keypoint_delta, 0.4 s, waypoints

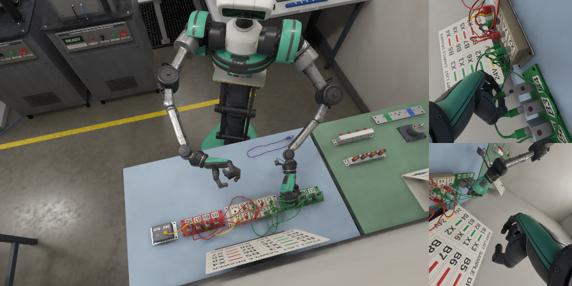R 44 858 274, 47 17 -87, 88 0 47, 15, tips 17 26 107, 17 68 108, 6 43 74, -10 40 66, -21 39 59. L 352 1087 264, 59 47 -66, 73 3 68, 3, tips 18 -34 106, 18 -58 109, 7 -45 62, -10 -43 56, -22 -42 51. Base. Camera 2021, -3 88 47, 100 3 0

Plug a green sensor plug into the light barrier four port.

R500500500i500500500r500500500l500500500 L503509500495500495502499501t501494497i501508496m500501501r500500500l500500500
